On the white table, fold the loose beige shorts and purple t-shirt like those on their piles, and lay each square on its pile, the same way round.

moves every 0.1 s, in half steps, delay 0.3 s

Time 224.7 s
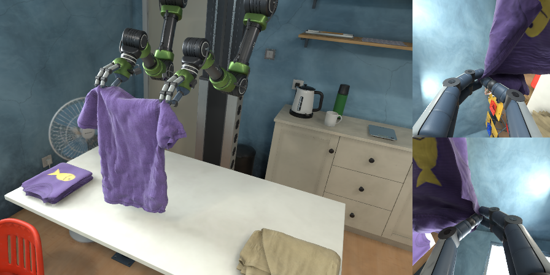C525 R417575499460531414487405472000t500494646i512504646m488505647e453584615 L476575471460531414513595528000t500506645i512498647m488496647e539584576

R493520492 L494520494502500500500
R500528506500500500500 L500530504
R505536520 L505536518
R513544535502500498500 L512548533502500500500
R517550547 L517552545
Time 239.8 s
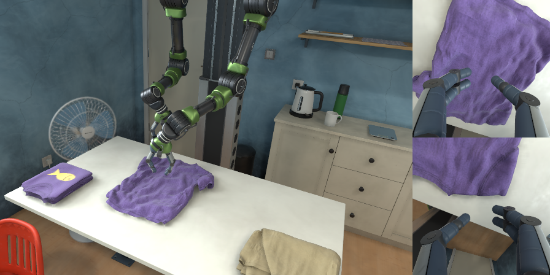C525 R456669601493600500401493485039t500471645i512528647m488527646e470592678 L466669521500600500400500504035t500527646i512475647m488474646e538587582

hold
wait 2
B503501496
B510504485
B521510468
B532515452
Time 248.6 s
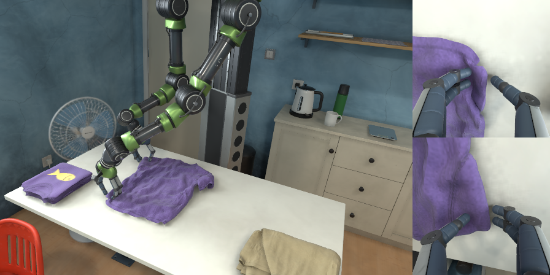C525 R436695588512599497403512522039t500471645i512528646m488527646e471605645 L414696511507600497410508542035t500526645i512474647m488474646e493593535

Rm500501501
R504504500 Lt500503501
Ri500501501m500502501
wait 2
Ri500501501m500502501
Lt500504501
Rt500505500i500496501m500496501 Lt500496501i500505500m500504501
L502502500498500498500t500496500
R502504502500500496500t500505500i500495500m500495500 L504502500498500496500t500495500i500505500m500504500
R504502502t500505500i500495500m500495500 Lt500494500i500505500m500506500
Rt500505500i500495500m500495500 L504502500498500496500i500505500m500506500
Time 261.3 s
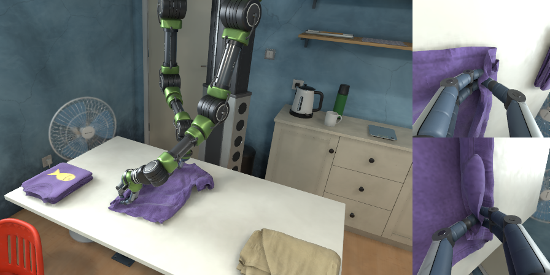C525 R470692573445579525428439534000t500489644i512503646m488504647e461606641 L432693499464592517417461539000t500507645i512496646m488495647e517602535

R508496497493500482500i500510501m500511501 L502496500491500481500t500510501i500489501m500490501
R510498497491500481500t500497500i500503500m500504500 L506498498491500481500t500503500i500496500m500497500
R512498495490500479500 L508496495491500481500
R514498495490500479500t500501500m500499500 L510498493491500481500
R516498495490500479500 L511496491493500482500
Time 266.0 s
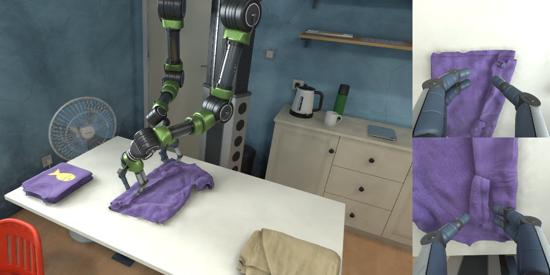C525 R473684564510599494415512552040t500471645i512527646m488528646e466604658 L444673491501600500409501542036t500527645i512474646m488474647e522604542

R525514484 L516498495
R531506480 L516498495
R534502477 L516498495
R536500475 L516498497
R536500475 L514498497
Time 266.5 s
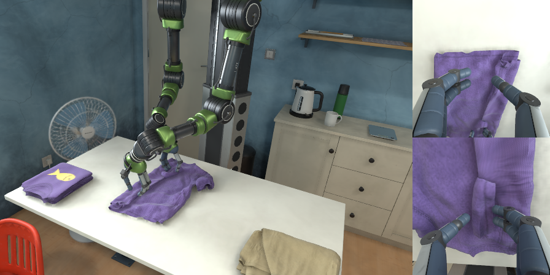C525 R476691561514599491417517553040t500471645i512527646m488528646e465605654 L447673490500600500409500542036t500527645i512474646m488474647e524604543

R536502477 L514500499
R536500477 L514500499
R534500477 L516500499
R534500477 L516500497
R534500477 L516500497
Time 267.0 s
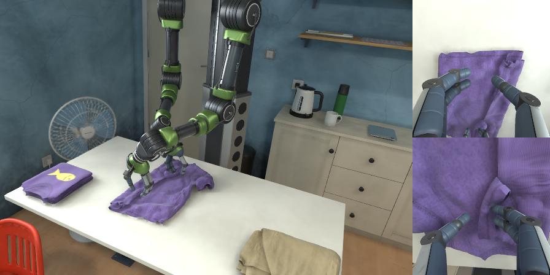C525 R483692556514599491417517553040t500471645i512527646m488528646e463605649 L450673489500600500409500542036t500527645i512474646m488474647e525605543

R534500475 L516500497
R534500475 L516502499
R534502475 L516502499
R534500475 L514502499
R532500478 L514500497
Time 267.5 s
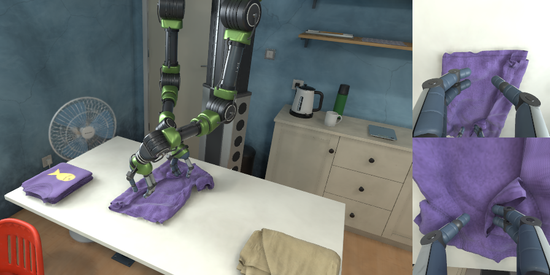C525 R490692551514599491417517553040t500471645i512527646m488528646e462606644 L453673488500600500409500542036t500527645i512474646m488474647e526605544

R531496484 L514502497
R527490488 L514502497
R524476494 L514502499
R520460497 L516502499
R516450499502496506500 L516502499
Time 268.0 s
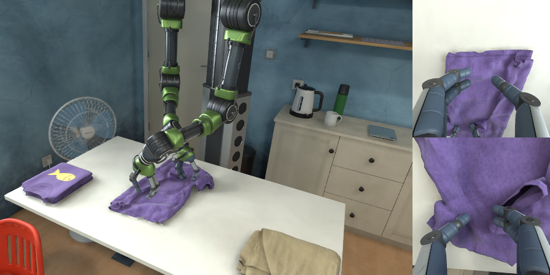C525 R496692546514599491417517553040t500471645i512527646m488528646e462606639 L456674487500600500409500542036t500527645i512474646m488474647e527605545

R512446501507492512500 L516504499
R508448503509490515500 L514504499
R508450503509488517500 L512504499
R506456506509490515500 L510502499
R506460506509490513500 L508500499
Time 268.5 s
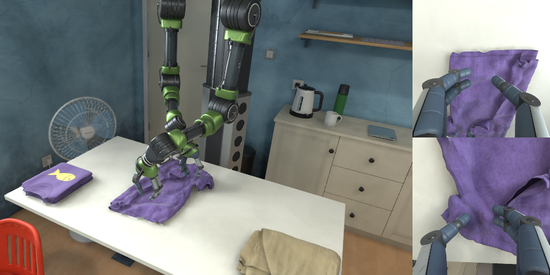C525 R499684545511599493415513552040t500471645i512527646m488528646e462606639 L459675486500600500409500542036t500527645i512474646m488474647e528605545

R504468506507494510500 L506500502
R502476506505494508500 L506500502
hold
R500492504
hold
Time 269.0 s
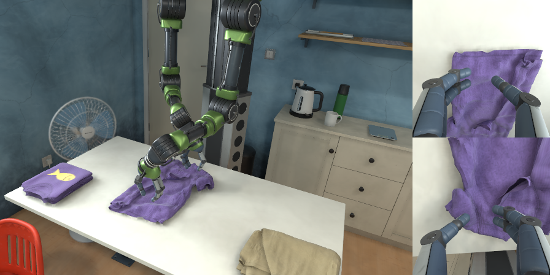C525 R500676546502600499411502546040t500471645i512527646m488528646e463606637 L460676486500600500409500542036t500527645i512474646m488474647e529605546

hold
hold
B500501500
B496509501
B489522501
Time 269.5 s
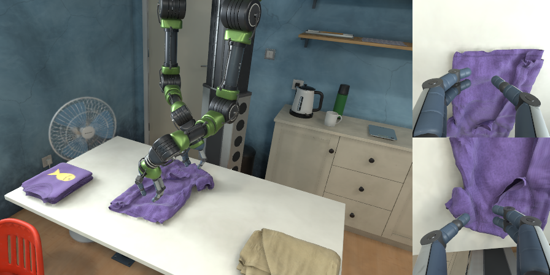C525 R500675547500600500411500545040t500471645i512527646m488528646e463606637 L461676486500600500409500542036t500527645i512474646m488474647e529605546

L504498500 B483536502
B480543502
B481541502
B486530501
B493514501
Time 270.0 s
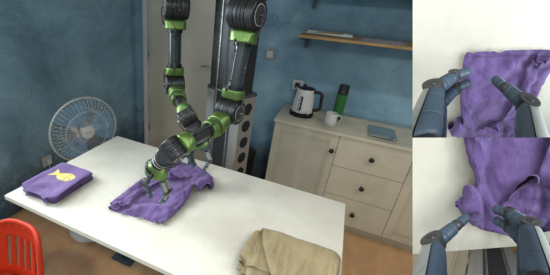C525 R513674542501600500411501545040t500471645i512527646m488528646e475606631 L473676481500600500409500542036t500527645i512474646m488474647e542605541

hold
hold
hold
hold
hold
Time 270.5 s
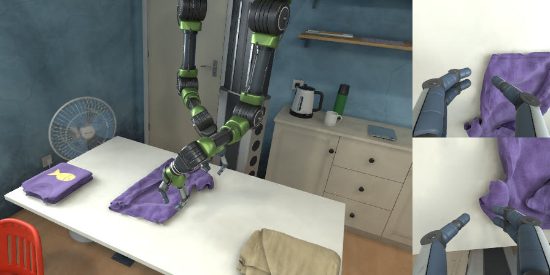C525 R521674538501600500410501545040t500471645i512527646m488528646e483606629 L482676477500600500409500542036t500527645i512474646m488474647e550605537

hold
hold
hold
hold
hold
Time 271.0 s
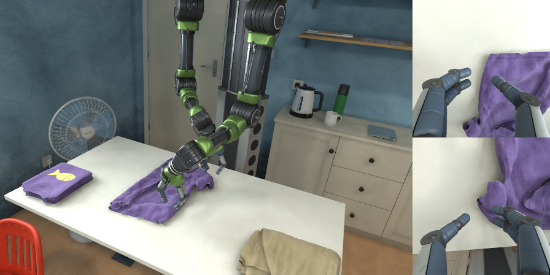C525 R522675537500600500410500544040t500471645i512527646m488528646e483606628 L483676477499600500409499542036t500527645i512474646m488474647e550605537

hold
hold
hold
R502502502500498502500 L500502502
R502506504 L496506502500500502500
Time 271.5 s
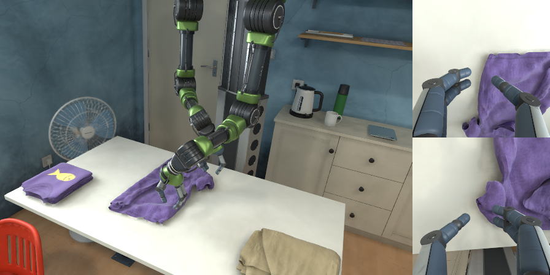C525 R521675538501600500410501545040t500471645i512527646m488528646e483606628 L482676477500600500409500542036t500527645i512474646m488474647e550605537

R504508504500496504500 L494510504
R504510504502496504500 L494512504500498502500
R506510504502496504500 L496512504500498502500
R506512504502496504500 L496514504502498502500
R506512504500496504500 L496514502
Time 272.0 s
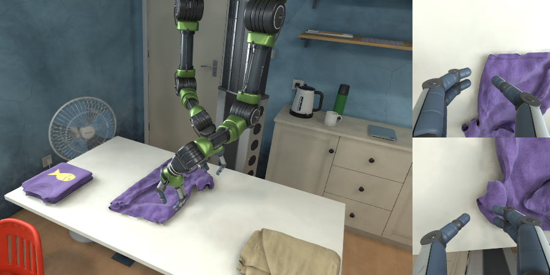C525 R522676538499600500410499543040t500471645i512527646m488528646e483606627 L482677477499600500409499541036t500527645i512474646m488474647e550605537

R506512504500496504500 L496514502500500502500
R504512504500494504500 L496514504500500504500
R504512504502494504500 L496512504
R504512504502494504500 L496512504500498504500
R504512504502496504500 L496512504
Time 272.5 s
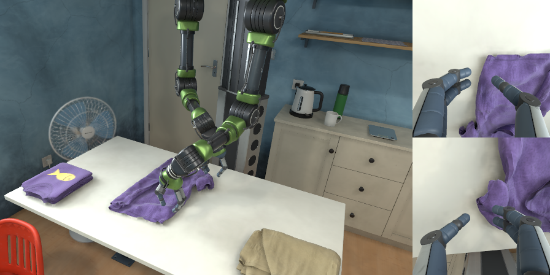C525 R523678538496600501409496540040t500471645i512527646m488528646e484606626 L481680477498600501409497541036t500527645i512474646m488474647e549605536

R504514504502496504500 L496514504502498502500
R504514502500496504500 L496514504
R504514502500496504500 L496514502502498502500
R504514502500496504500 L498514502500498504500
R504514504502496504500 L498512502
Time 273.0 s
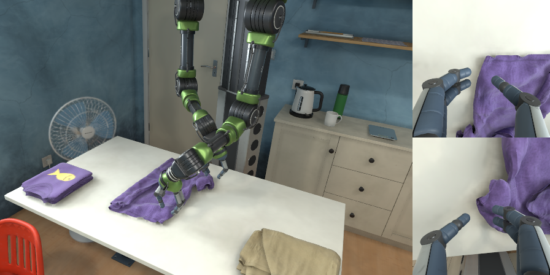C525 R524681539493600503407493537040t500471645i512527646m488528646e485606624 L480683478496600502408495540036t500527645i512474646m488474647e549605536

R502514504502496504500 L498512504
R502514504502496504500 L498512504
R502514504500496504500 L498512502
R502516504500496504500 L498514502500500502500
R502514504 L498514502
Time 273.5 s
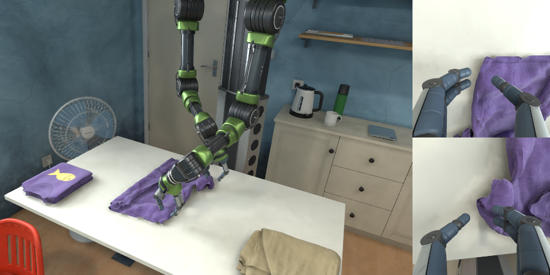C525 R524684539490599504407490534040t500471645i512527646m488528646e485606622 L479686478494600502408494539036t500527645i512474646m488474647e549605535

R502514502 L498512502
R500514502 L500510502
R500514502 L500512504
R500514504 L500512504
R502514504 L498512502
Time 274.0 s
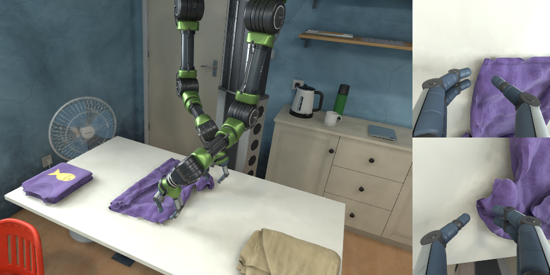C525 R524687539488599504406488532040t500471645i512527646m488528646e486606621 L479689478493600503408493539036t500527645i512474646m488474647e548605534

R502514504 L498512502
R502514502 L500510502
R500514502 L500510502
R500516504 L500510502
R500514504 L500510502
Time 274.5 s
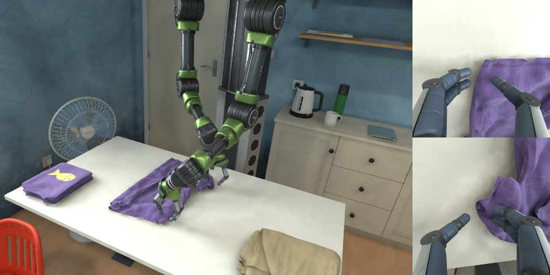C525 R525690539489599504406488533040t500471645i512527646m488528646e486606620 L479692478493600503408493539036t500527645i512474646m488474647e547605533

R500516504 L500510502
R500512502 L500508502
R500508502 L500506502
hold
hold
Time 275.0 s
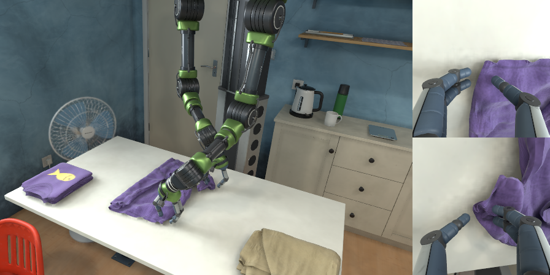C525 R524694539489599504406488533040t500471645i512527646m488528646e487605619 L479694478493600503408493539036t500527645i512474646m488474647e547604533

hold
hold
hold
L498498504
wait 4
R500502502 L500500502
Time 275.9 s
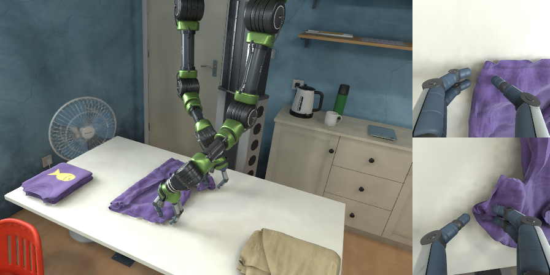C525 R524694539489599504406488532040t500471645i512527646m488528646e487605619 L478694478493600503408493539036t500527645i512474646m488474647e546604533

L500502502
R500504502 L500504502
R500504502 L500506502
R500506502 L500506502
R500506502 L500506504
R500506502 L500504504
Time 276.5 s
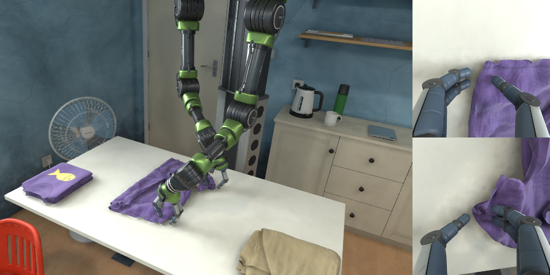C525 R524695540489599504406488532040t500471645i512527646m488528646e487605619 L478695478493600503408493539036t500527645i512474646m488474647e546604532

R498506502 L500504504
hold
hold
Rt500501501i500498500m500498500 Lt500498500i500502500m500502500
Rt500504501i500495500m500495500 Lt500495500i500504500m500504500
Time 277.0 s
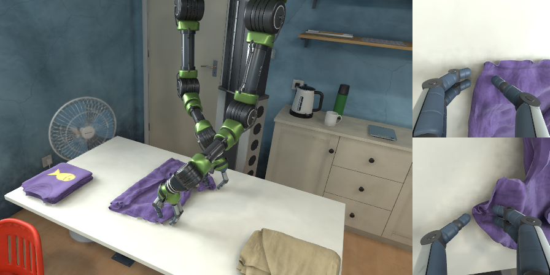C525 R525695539489599503406489533039t500472645i512527646m488528646e487605618 L478696478493600502408493539036t500527645i512474646m488474646e546604532

R498504502502500504500 L502504504502500502500
Rt500505500i500495500m500495500 Lt500495500i500504500m500504500
Rt500505500i500495500m500495500 L500502502t500495500i500504500m500504500
R498504504500500504500t500505500i500495500m500495500 L500502502502500504500t500495500m500504501
R498504504500500504500t500505500i500495500m500495500 Lt500495500i500504501
R498504504500500506500t500504500i500495500m500495500 Lt500495500i500503501m500504501
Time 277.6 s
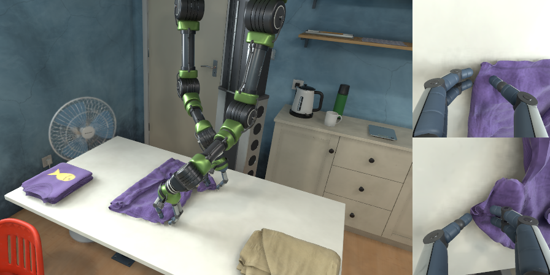C525 R525695539489599504406488532029t500476645i512522646m488523646e487605618 L478696478493600503408493539027t500521645i512478646m488478646e546604532

Rt500504500i500495500m500495500 L502502504500500502500t500495500i500504500m500504500
R498502504502500504500t500504500i500495500m500495500 L502504504500500504500t500495500i500505500m500505500
R498504504502500504500t500504500i500495500m500495500 Lt500495500i500505500m500505500
Rt500504500i500495500m500495500 L500502504t500495500i500504500m500504500
Rt500504501i500495500m500495500 L500502504502500502500t500495500i500504500m500504500
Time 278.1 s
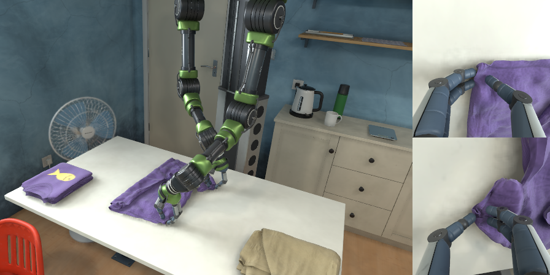C525 R525695539486599504406486532017t500482645i512516647m488516647e487605617 L478696478492600504408491539015t500515646i512482647m488483647e546604531

R498504504500500504500t500503501i500495500m500495500 L500502504502500502500t500495500i500504501m500504501
Rt500504501i500495500m500495500 Lt500494500i500504501m500504501
Rt500505500i500494500m500495500 L502504504500500502500t500494499i500505500m500505500
R498504504t500505500i500494500m500494500 L502504504500500502500t500494500i500506500m500506500
Rt500505500i500493499m500494499 Lt500498499i500506499m500506499
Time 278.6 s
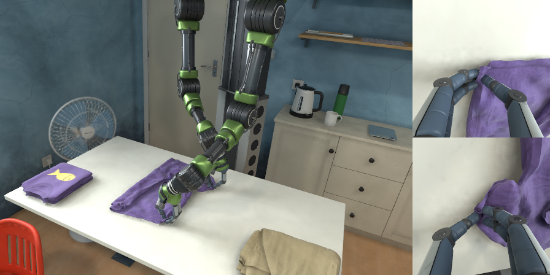C525 R525695539485599505407484532003t500489645i512509647m488509647e488605617 L478696478490599504408489539002t500508646i512489647m488489647e546604531

Rt500505500m500494499 L500504504i500507499m500507499
Rt500504498i500494497m500495498 Li500508499m500508499
Rt500515492i500485493m500486493
Rt500523486i500478489m500479489 Lt500493497i500505498m500504498
Rt500527484i500476487m500477487 Lt500482491i500512494m500512494
